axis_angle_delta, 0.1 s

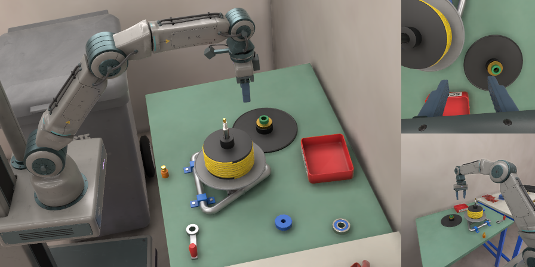R 647 86 243, 0 0 -100, -2 100 0, 56. Camera 591 -1305 1379, -5 73 -68, 99 -5 -12

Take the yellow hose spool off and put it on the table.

position: -2.2 -3.5 3.3; rotation: -0.18 0.97 -0.16 0.2
